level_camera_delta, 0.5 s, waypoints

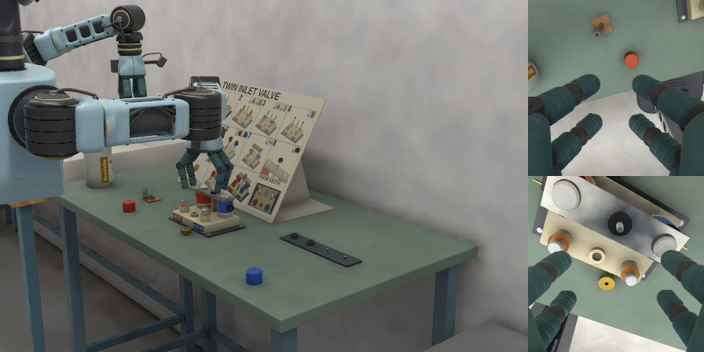R -143 475 1638, -2 100 -6, 91 0 -41, 68, tips 19 -42 131, 19 42 131, -19 43 131, -19 -43 131. L -333 321 1803, 0 100 0, 35 0 -94, 24, tips 19 20 131, 19 -20 131, -19 -19 131, -19 19 131. Base. Camera 1354, 0 27 96, 100 1 0

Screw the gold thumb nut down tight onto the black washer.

R467501460498526501470t500516500i500485500m500485500r500515500 L500500500500500500501t500500501i500500500m500500500r500500500 B500500500
